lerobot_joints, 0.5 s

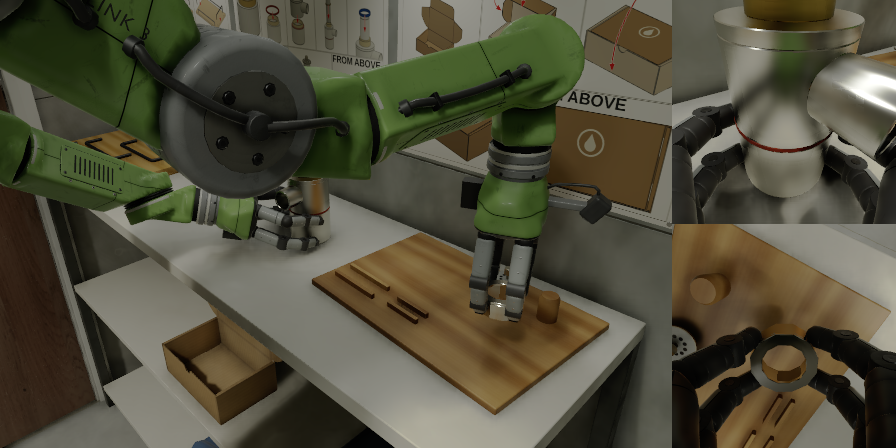R joints 27 -11 49 55 142 115 -69, 445 -382 71, 0 0 -100, -100 -7 0, 32, tips 19 -24 146, 18 24 146, -18 24 146, -18 -24 146. L joints -8 11 11 33 120 -50 -23, 585 -42 32, 61 -75 -26, -78 -63 -1, 56, tips 18 37 146, 18 -35 146, -18 -36 146, -18 38 146. Torso joints 848. Base. Camera -93 -475 426, 78 44 -45, 48 -88 -3
{"right_j1.pos": 26.8, "right_j2.pos": -11.0, "right_j3.pos": 49.3, "right_j4.pos": 55.5, "right_j5.pos": 141.9, "right_j6.pos": 114.9, "right_j7.pos": -68.8, "right_grip.pos": 25, "right_thumb_x.pos": 18.7, "right_thumb_y.pos": -23.6, "right_thumb_z.pos": 146.1, "right_index_x.pos": 18.4, "right_index_y.pos": 24.3, "right_index_z.pos": 146.3, "right_middle_x.pos": -18.4, "right_middle_y.pos": 23.9, "right_middle_z.pos": 146.2, "right_ring_x.pos": -18.4, "right_ring_y.pos": -24.1, "right_ring_z.pos": 146.2, "left_j1.pos": -8.2, "left_j2.pos": 10.7, "left_j3.pos": 10.7, "left_j4.pos": 33.2, "left_j5.pos": 120.0, "left_j6.pos": -50.1, "left_j7.pos": -23.3, "left_grip.pos": 44, "left_thumb_x.pos": 18.4, "left_thumb_y.pos": 36.6, "left_thumb_z.pos": 146.2, "left_index_x.pos": 18.4, "left_index_y.pos": -35.3, "left_index_z.pos": 146.0, "left_middle_x.pos": -18.4, "left_middle_y.pos": -36.2, "left_middle_z.pos": 146.0, "left_ring_x.pos": -18.4, "left_ring_y.pos": 38.2, "left_ring_z.pos": 146.0, "t1.pos": 847.5, "forward.pos": 0.0, "left.pos": 0.0, "turn_left.pos": 0.0}

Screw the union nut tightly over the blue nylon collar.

{"right_j1.pos": 12.9, "right_j2.pos": -13.2, "right_j3.pos": 59.7, "right_j4.pos": 54.8, "right_j5.pos": 135.5, "right_j6.pos": 126.9, "right_j7.pos": -85.4, "right_grip.pos": 13, "right_thumb_x.pos": 18.3, "right_thumb_y.pos": -7.6, "right_thumb_z.pos": 140.6, "right_index_x.pos": 18.4, "right_index_y.pos": -0.8, "right_index_z.pos": 137.3, "right_middle_x.pos": -18.4, "right_middle_y.pos": 1.2, "right_middle_z.pos": 137.6, "right_ring_x.pos": -18.4, "right_ring_y.pos": -0.5, "right_ring_z.pos": 137.6, "left_j1.pos": -8.2, "left_j2.pos": 11.0, "left_j3.pos": 10.3, "left_j4.pos": 33.1, "left_j5.pos": 120.6, "left_j6.pos": -50.3, "left_j7.pos": -23.7, "left_grip.pos": 33, "left_thumb_x.pos": 18.5, "left_thumb_y.pos": 5.3, "left_thumb_z.pos": 137.0, "left_index_x.pos": 19.4, "left_index_y.pos": 12.0, "left_index_z.pos": 124.3, "left_middle_x.pos": -17.4, "left_middle_y.pos": 11.1, "left_middle_z.pos": 125.4, "left_ring_x.pos": -17.4, "left_ring_y.pos": -8.7, "left_ring_z.pos": 128.8, "t1.pos": 847.5, "forward.pos": 0.1, "left.pos": -0.1, "turn_left.pos": 0.0}
